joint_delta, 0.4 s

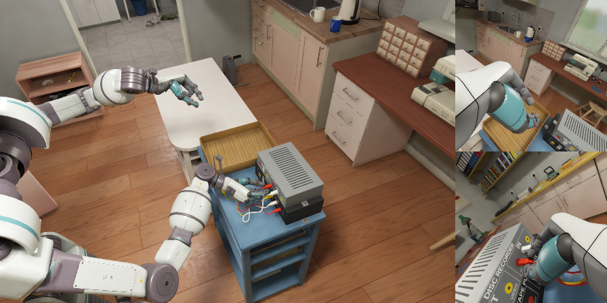R joints 44 6 -57 81 -40 -94 163, 789 7 127, 93 3 -37, 2 -100 -3, 6, tips 21 39 153, 24 77 155, 9 53 88. L joints 41 59 -19 135 33 -86 112, 630 290 440, 57 -47 -68, -64 -77 0, 9, tips 21 -38 153, 23 -79 155, 9 -55 93. Torso joints 555. Base. Camera 455 -669 1113, 20 68 -71, 93 -35 -7

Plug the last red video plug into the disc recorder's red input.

R495509492505488519515499t500500500i499501501m500501504 L500500499500500500500501t500500500i500500500m500500500 B500500500
